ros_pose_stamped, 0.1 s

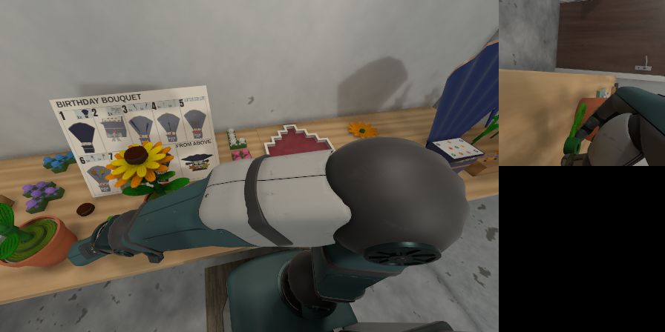R 251 490 44, 65 30 -69, -42 91 0, 10, tips 15 29 125, 15 65 125, 7 44 75. Base. Head -12 49. Camera 17 157 507, 65 -13 -75, -20 -98 0
pose: {position: {x: 0.2508, y: 0.4902, z: 0.0444}, orientation: {x: -0.197, y: 0.899, z: 0.084, w: 0.382}}
gripper: {position: 0.0102}
thumb: {thumb_x: 0.0154, thumb_y: 0.0289, thumb_z: 0.1246}
index: {index_x: 0.0150, index_y: 0.0647, index_z: 0.1252}
middle: {middle_x: 0.0066, middle_y: 0.0436, middle_z: 0.0745}
base: {forward: 0.0000, left: 0.0000, turn_left: 0.000}
head: {pan: -0.201, tilt: 0.849}

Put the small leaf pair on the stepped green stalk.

pose: {position: {x: 0.2278, y: 0.4995, z: 0.0872}, orientation: {x: -0.217, y: 0.894, z: 0.093, w: 0.380}}
gripper: {position: 0.0096}
thumb: {thumb_x: 0.0146, thumb_y: 0.0297, thumb_z: 0.1237}
index: {index_x: 0.0155, index_y: 0.0645, index_z: 0.1250}
middle: {middle_x: 0.0066, middle_y: 0.0435, middle_z: 0.0745}
